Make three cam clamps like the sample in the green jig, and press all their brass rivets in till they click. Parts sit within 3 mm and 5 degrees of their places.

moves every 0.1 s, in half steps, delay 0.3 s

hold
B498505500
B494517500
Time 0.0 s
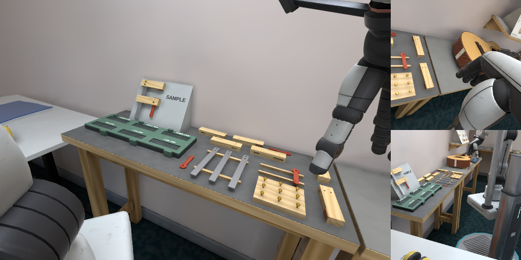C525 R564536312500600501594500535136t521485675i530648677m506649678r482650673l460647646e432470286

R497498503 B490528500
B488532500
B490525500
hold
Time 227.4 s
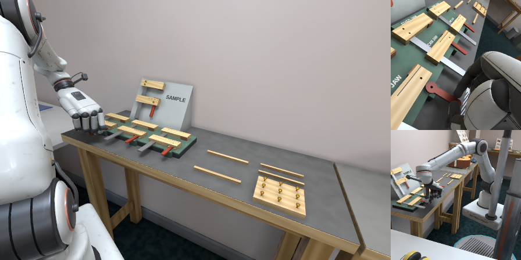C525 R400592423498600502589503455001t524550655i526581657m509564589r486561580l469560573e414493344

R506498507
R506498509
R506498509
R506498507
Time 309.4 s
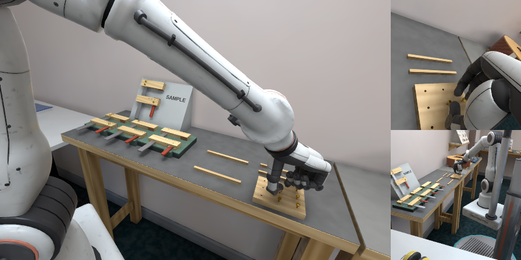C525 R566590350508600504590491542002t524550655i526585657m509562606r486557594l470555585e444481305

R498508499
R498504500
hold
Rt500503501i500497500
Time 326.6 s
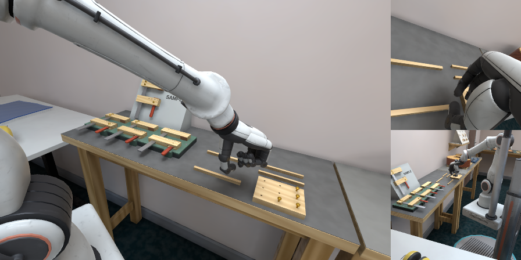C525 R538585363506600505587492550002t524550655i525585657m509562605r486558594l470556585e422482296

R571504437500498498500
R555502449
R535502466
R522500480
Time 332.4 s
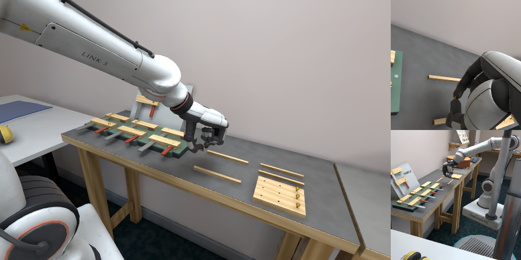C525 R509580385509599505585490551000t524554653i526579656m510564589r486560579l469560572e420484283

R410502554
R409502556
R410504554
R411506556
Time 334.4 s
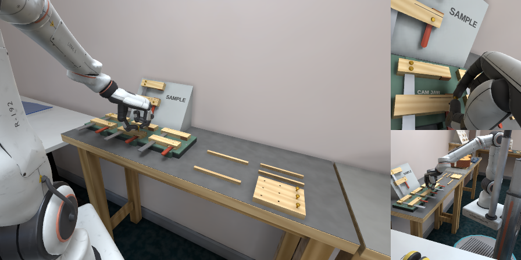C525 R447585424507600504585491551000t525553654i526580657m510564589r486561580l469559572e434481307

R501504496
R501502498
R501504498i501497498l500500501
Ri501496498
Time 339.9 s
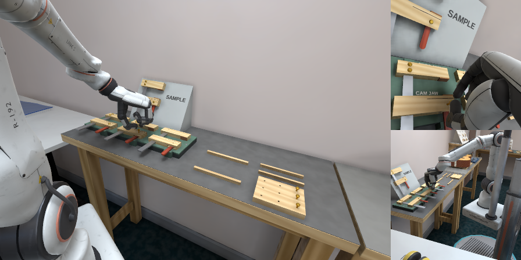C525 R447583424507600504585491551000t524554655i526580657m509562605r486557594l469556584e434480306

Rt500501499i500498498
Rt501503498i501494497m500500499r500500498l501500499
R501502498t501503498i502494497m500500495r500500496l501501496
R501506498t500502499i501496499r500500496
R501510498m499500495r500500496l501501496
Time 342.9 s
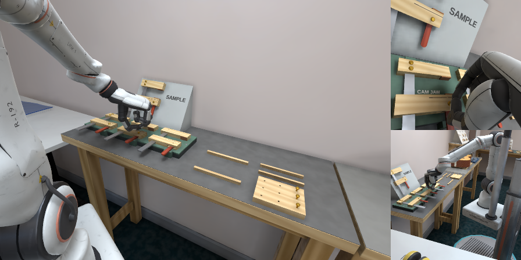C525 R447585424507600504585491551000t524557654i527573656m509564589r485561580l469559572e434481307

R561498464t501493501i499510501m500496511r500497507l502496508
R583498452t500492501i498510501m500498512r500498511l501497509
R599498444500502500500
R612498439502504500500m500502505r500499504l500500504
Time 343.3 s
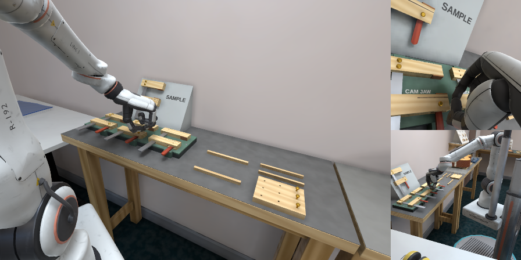C525 R454585420507600504586492551000t524557654i527576656m509563593r486559585l469558576e435480303

R612498437501504498500m500501503r500500502
R615500434500504498500
R614498436500504498500
R616498436499504496500
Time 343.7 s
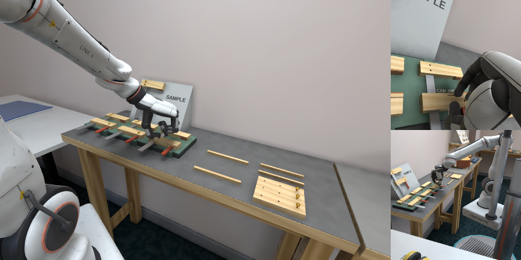C525 R477585408506600505586492550002t524549655i525585657m509562604r486557593l470555584e433481292

R615498434501504496500
R617498433501506496500
R616498436
R618498435499504496500
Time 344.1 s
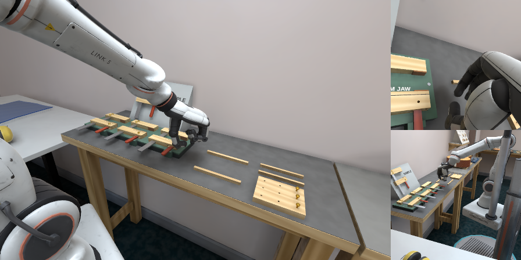C525 R502585394506600504587493548003t524549655i525585657m509562605r486557594l470555584e427482287

R617498433499504496500
R617498433499504496500
R615498434499504496500
R617498433499504496500
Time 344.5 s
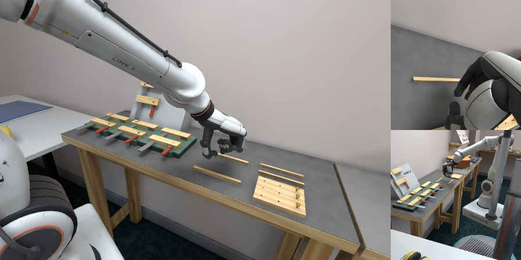C525 R528585381506600505588493546003t524549655i525585657m509562605r486557594l470555584e425481294

R615500434499504496500
R614502436499506496500
R607504440499506496500
R587504451
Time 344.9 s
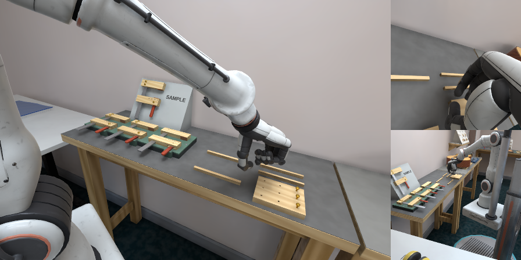C525 R553585367506600505589492545003t524549655i525585657m509562605r486557594l470555584e435480303

R572504459
R549502473
R531500482
R511500493
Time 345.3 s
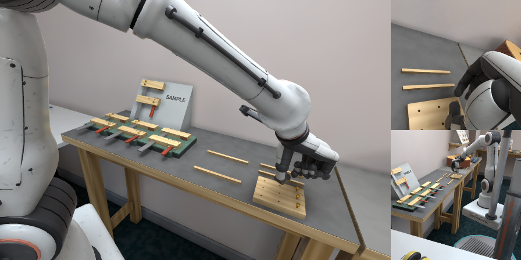C525 R574585355507600505590492542003t524549655i525585657m509562605r486557594l470555584e450482307

hold
hold
hold
R500498500
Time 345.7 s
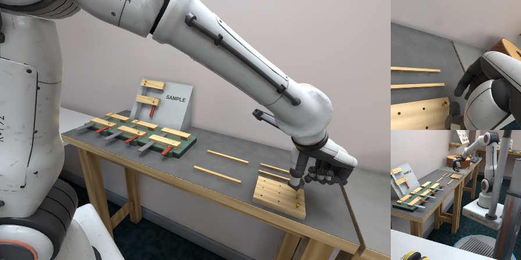C525 R580586352507600505590491542003t524549655i525585657m509562605r486557594l470555584e456483308

hold
R498502500
R495508503500502498500
R495516505
R496524507500500498500
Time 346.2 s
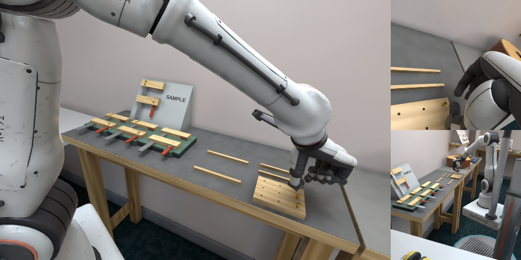C525 R580586352508600505590491542003t524549655i525585657m509562605r486557594l470555584e456483308

R495528505
R495528503
R498520500
R500512500
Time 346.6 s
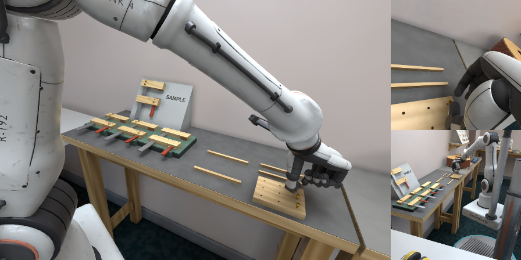C525 R580590353509600504590490541003t524549655i525585657m509562605r486557594l470555584e456483309

hold
R498504499t500501500
Rt500503500i500497499
Rt500504500i501495499
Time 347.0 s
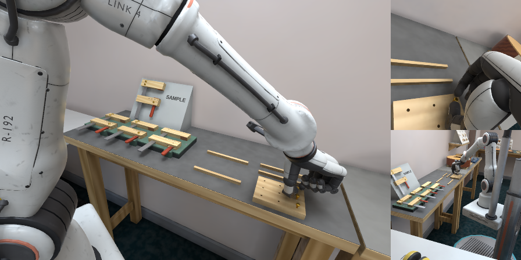C525 R580594354509599504590490541002t524549655i525585657m509562605r486557594l470555584e458484309

R500502500
Rt500503501i500495500
Rt500499500i500499499
Rt501503498i501496497m500500496r500500497l500501498
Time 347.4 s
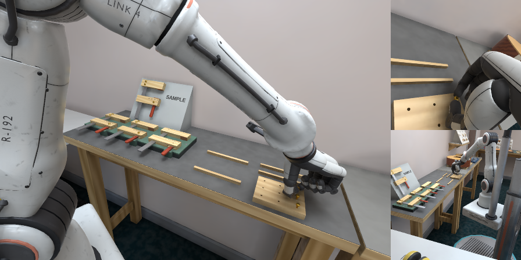C525 R579595354509599504590490541000t524553654i526581657m509562605r486557594l470555584e458484309

Rt501506496i501493495m500499495r500500496l501501496
Rt501507497i501493496r500500496
Ri501493497m500500495r500500496l501501496
Rt501507498m500500495r500500496l501501497
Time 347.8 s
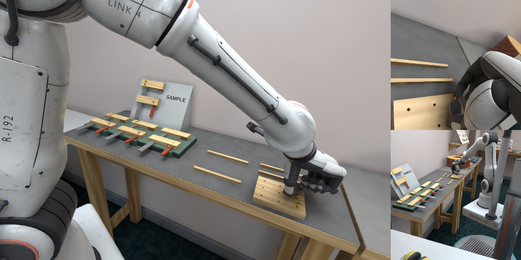C525 R580595354509600504590490541000t524553653i526580656m509562604r486557592l470556583e458484309

Rr500501496l501501497
Rm500500496r500501496l500501497
Rm500500496r500501496l500501497
hold
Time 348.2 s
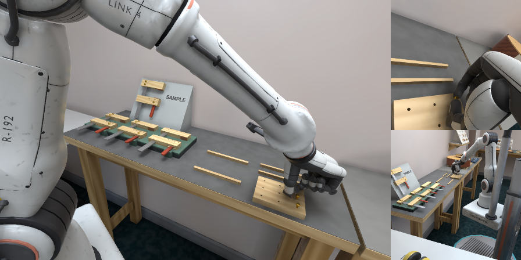C525 R580595354509600504590490541000t524554653i526579655m509561597r486557587l470557578e458484309

R500494500m500501496r500501496l500501497
R500488500
R500480500
R498478500m500502498r499502498l500500499
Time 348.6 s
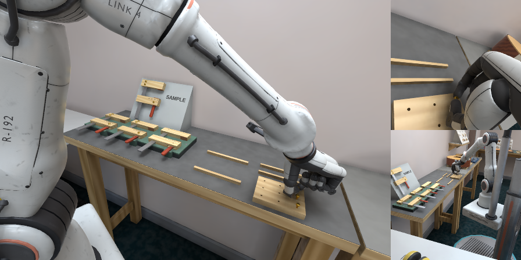C525 R580595354509600504590490541000t524554653i526579656m510561593r486558583l470558575e458484309

R493480504
R484484510
R470480522
R459472533
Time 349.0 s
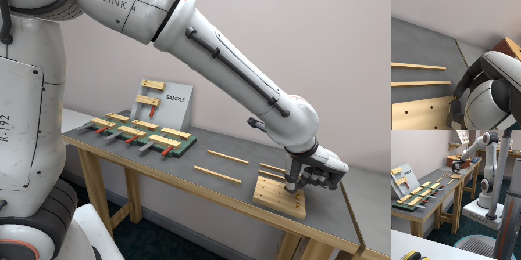C525 R579591354509599504590490541000t524554653i526579656m510563589r486560580l469559573e457483309

R445466545
R433468552
R426474558
R421480563
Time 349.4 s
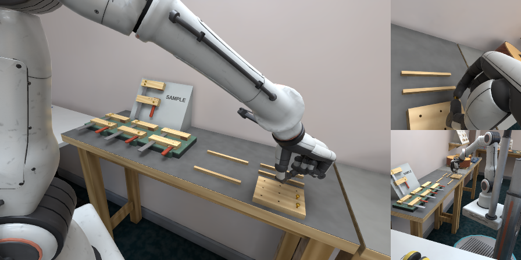C525 R572586360510599504590490541000t524554653i526579656m510564589r486560579l469559572e451482308

R418490566501500504500
R418496566
R416500569
R414500569499498504500
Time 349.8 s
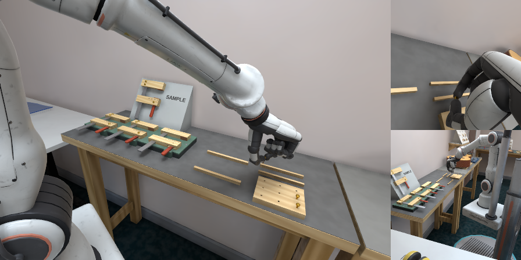C525 R556581373510599504590489541000t524554653i526579656m510564589r486560579l469559572e439481306

R418500566
R418502568
R418502566
R416502567
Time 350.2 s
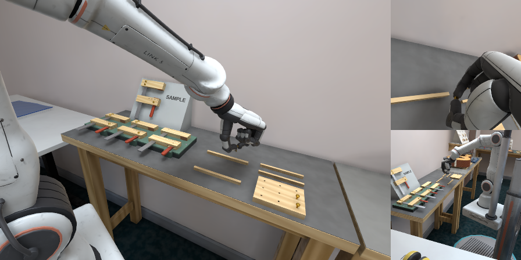C525 R537581387509600503591491541000t524554653i526579656m510564589r486560579l469559572e434480302

R416500567
R416500569t502508497
R418502566
R418502566
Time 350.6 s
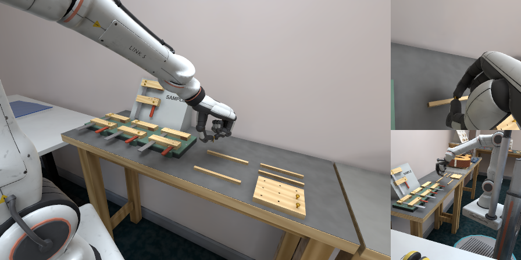C525 R519581402509600503591491541000t524554653i526579656m510564589r486560579l469559572e433480301

R420504566
R418506566
R419510564
R424512560
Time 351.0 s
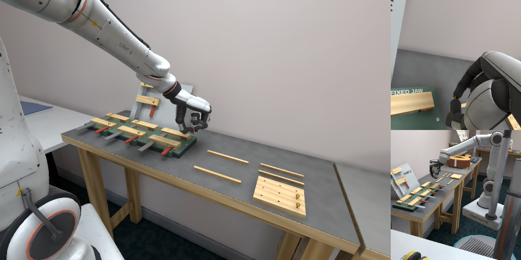C525 R501581417509600503591491541000t525554653i526580656m510564589r486560579l469559572e435480305

R437512551
R448512540
R468508527
R481504515
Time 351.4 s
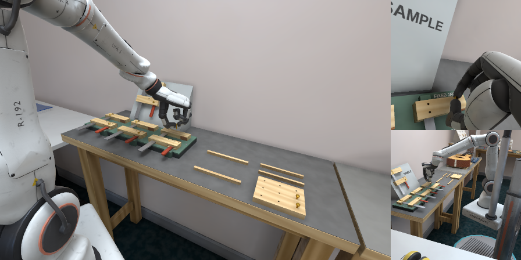C525 R483583431509600503591491541000t525554653i526580656m510564589r486560579l469559572e437481314

R491502506
hold
R501498498502500501500
hold
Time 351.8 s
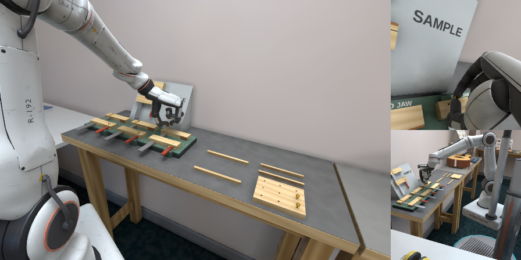C525 R477585436508600503591492542000t525554653i526580656m510564589r486560579l469559572e436482321

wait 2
R501500496
R501502496
R501506496
R501508496
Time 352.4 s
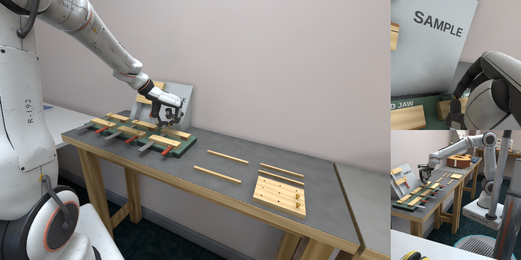C525 R476585437507600504591492542000t525554653i526580656m510564589r486560579l469559572e436482321

R501504496
R501502498
hold
R500502498
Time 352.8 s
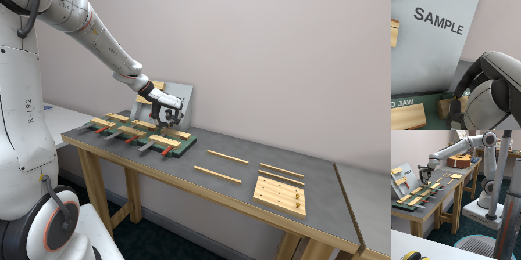C525 R477586436507600504591492541000t525554653i526580656m510564589r486560579l469559572e436482321

hold
R501502498
R501502498
hold
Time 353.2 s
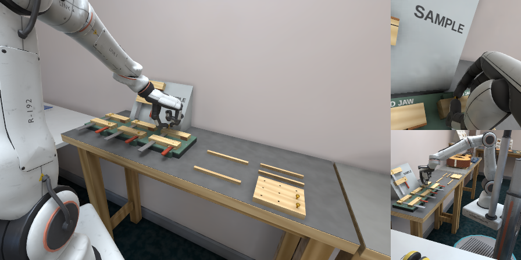C525 R477587436507600504591492541000t525554653i526580656m510564589r486560579l469559572e436482321

R500500498
R501502498
R501504498
hold
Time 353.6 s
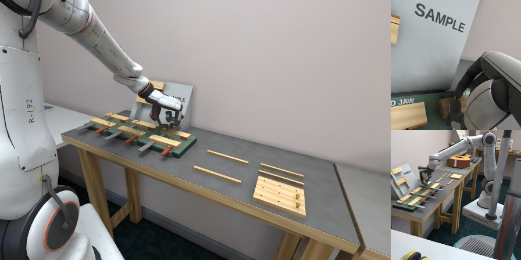C525 R477588436507600504591492541000t525554653i526580656m510564589r486560579l469559572e436482321

R501498498
hold
hold
R500498498
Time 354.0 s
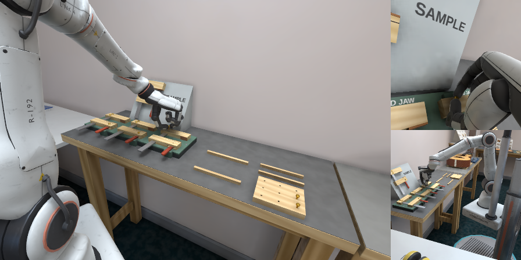C525 R477588436507600504591492541000t525554653i526580656m510564589r486560579l469559572e436482322

hold
hold
Rt501508496i501494498
hold
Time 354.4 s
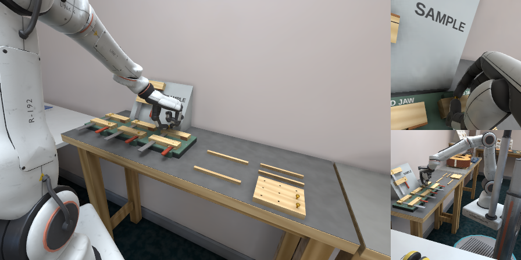C525 R477588436507600504591492541000t525554653i526580656m510564589r486560579l469559572e436482322

R501500498
R501502498
R500504498
hold
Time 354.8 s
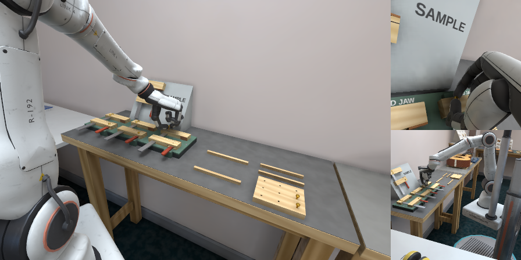C525 R477588436507600504591492541000t524554653i526580656m510564589r486560579l469559572e436482322

R501498498
hold
hold
hold
